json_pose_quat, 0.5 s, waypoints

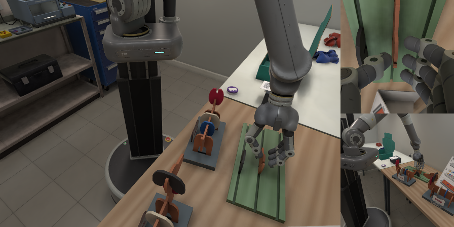R 508 396 945, 26 -3 -97, 48 87 10, 15, tips 0 -20 175, 30 18 178, 0 18 178, -30 17 178. Base. Camera 866 41 1465, -74 10 -66, 13 99 1
{"arm": {"position": [0.508, 0.396, 0.945], "rotation": [0.130, 0.250, 0.959, 0.019], "gripper": 0.015, "thumb": [0.000, -0.020, 0.175], "index": [0.030, 0.018, 0.178], "middle": [0.000, 0.018, 0.178], "ring": [-0.030, 0.017, 0.178]}, "base": [0.000, 0.000, 0.000]}

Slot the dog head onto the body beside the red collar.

{"arm": {"position": [0.507, 0.396, 0.925], "rotation": [0.129, 0.253, 0.959, 0.021], "gripper": 0.000, "thumb": [0.000, -0.013, 0.175], "index": [0.030, 0.009, 0.178], "middle": [0.000, 0.009, 0.178], "ring": [-0.030, 0.008, 0.178]}}
